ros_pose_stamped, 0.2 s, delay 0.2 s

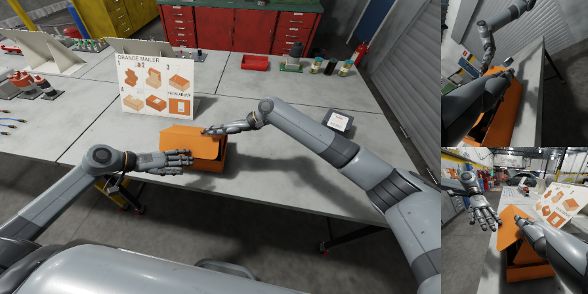R 510 76 154, -49 24 -84, 39 92 4, 29, tips 58 103 74, 33 144 95, 6 153 101, -22 144 97. L 393 256 105, 16 -22 -96, -51 81 -27, 25, tips 58 -103 74, 33 -143 96, 6 -147 109, -22 -144 97. Base. Camera 124 14 653, 61 12 -78, 19 -98 0
right_pose: {position: {x: 0.5102, y: 0.0764, z: 0.1536}, orientation: {x: -0.183, y: -0.940, z: -0.074, w: 0.277}}
right_gripper: {position: 0.0287}
right_thumb: {thumb_x: 0.0583, thumb_y: 0.1033, thumb_z: 0.0739}
right_index: {index_x: 0.0335, index_y: 0.1438, index_z: 0.0952}
right_middle: {middle_x: 0.0056, middle_y: 0.1531, middle_z: 0.1006}
right_ring: {ring_x: -0.0219, ring_y: 0.1441, ring_z: 0.0973}
left_pose: {position: {x: 0.3927, y: 0.2558, z: 0.1051}, orientation: {x: -0.276, y: 0.951, z: -0.130, w: 0.047}}
left_gripper: {position: 0.0251}
left_thumb: {thumb_x: 0.0578, thumb_y: -0.1031, thumb_z: 0.0738}
left_index: {index_x: 0.0333, index_y: -0.1429, index_z: 0.0961}
left_middle: {middle_x: 0.0056, middle_y: -0.1466, middle_z: 0.1089}
left_ring: {ring_x: -0.0219, ring_y: -0.1444, ring_z: 0.0969}
base: {forward: 0.0000, left: 0.0000, turn_left: 0.000}

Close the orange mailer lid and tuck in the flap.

right_pose: {position: {x: 0.5101, y: 0.0765, z: 0.1535}, orientation: {x: -0.182, y: -0.940, z: -0.071, w: 0.278}}
right_gripper: {position: 0.0268}
right_thumb: {thumb_x: 0.0585, thumb_y: 0.1031, thumb_z: 0.0741}
right_index: {index_x: 0.0335, index_y: 0.1430, index_z: 0.0960}
right_middle: {middle_x: 0.0056, middle_y: 0.1504, middle_z: 0.1039}
right_ring: {ring_x: -0.0219, ring_y: 0.1448, ring_z: 0.0958}
left_pose: {position: {x: 0.4182, y: 0.2571, z: 0.0948}, orientation: {x: -0.278, y: 0.951, z: -0.129, w: 0.047}}
left_gripper: {position: 0.0268}
left_index: {index_x: 0.0332, index_y: -0.1430, index_z: 0.0960}
left_middle: {middle_x: 0.0056, middle_y: -0.1525, middle_z: 0.1010}
left_ring: {ring_x: -0.0217, ring_y: -0.1440, ring_z: 0.0970}
